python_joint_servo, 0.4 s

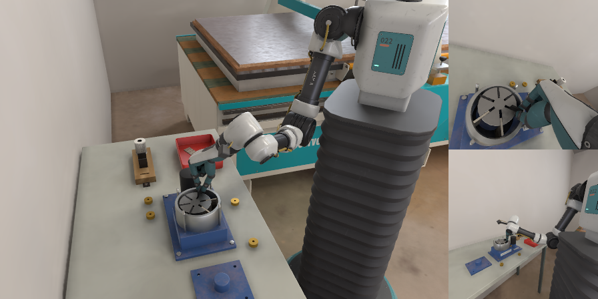R joints 15 6 96 -32 -94 73, 467 -372 131, 15 -3 -99, 19 -98 5, 0, tips 16 37 124, 17 51 125, 6 45 65, -10 42 58, -22 41 52. Torso joints 457. Base. Camera 1114 103 754, -72 -44 -53, -52 86 -1
arm.servo_j([0.261, 0.107, 1.684, -0.554, -1.636, 1.282])
arm.gripper.move(0.000)
arm.move_thumb(0.016, 0.037, 0.124)
arm.move_index(0.017, 0.051, 0.125)
arm.move_middle(0.006, 0.045, 0.065)
arm.move_ring(-0.010, 0.042, 0.058)
arm.move_little(-0.022, 0.041, 0.052)
torso.move(0.457)
base.move(0.000, 0.000, 0.000)

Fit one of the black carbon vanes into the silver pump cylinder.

arm.servo_j([0.247, 0.107, 1.656, -0.552, -1.603, 1.304])
arm.move_thumb(0.018, 0.046, 0.122)
arm.move_index(0.018, 0.049, 0.123)
arm.move_ring(-0.010, 0.043, 0.058)
arm.move_little(-0.021, 0.040, 0.052)
